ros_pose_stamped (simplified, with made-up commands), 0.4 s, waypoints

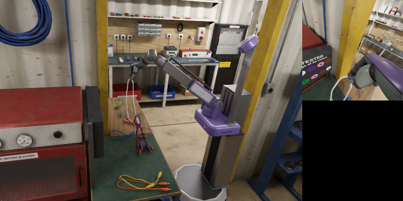R 778 12 570, 35 14 -93, 38 -92 0, 0, tips 13 39 124, 21 49 119, 6 51 125, -8 29 64, -17 31 56. Base. Camera 1098 1494 1157, -28 -85 -45, -96 28 8
pose: {position: {x: 0.7782, y: 0.0124, z: 0.5702}, orientation: {x: -0.962, y: -0.193, z: -0.189, w: 0.036}}
gripper: {position: 0.0000}
thumb: {thumb_x: 0.0134, thumb_y: 0.0391, thumb_z: 0.1236}
index: {index_x: 0.0210, index_y: 0.0485, index_z: 0.1191}
middle: {middle_x: 0.0060, middle_y: 0.0512, middle_z: 0.1248}
ring: {ring_x: -0.0077, ring_y: 0.0290, ring_z: 0.0644}
little: {little_x: -0.0166, little_y: 0.0309, little_z: 0.0563}
base: {forward: 0.0000, left: 0.0000, turn_left: 0.000}

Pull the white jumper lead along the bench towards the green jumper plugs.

pose: {position: {x: 0.7780, y: 0.0122, z: 0.5710}, orientation: {x: -0.963, y: -0.196, z: -0.183, w: 0.036}}
thumb: {thumb_x: 0.0192, thumb_y: 0.0719, thumb_z: 0.1061}
index: {index_x: 0.0193, index_y: 0.0365, index_z: 0.1141}
middle: {middle_x: 0.0042, middle_y: 0.0325, middle_z: 0.1138}
ring: {ring_x: -0.0080, ring_y: 0.0293, ring_z: 0.0630}
little: {little_x: -0.0163, little_y: 0.0309, little_z: 0.0573}
base: {forward: 0.0003, left: 0.0000, turn_left: 0.000}
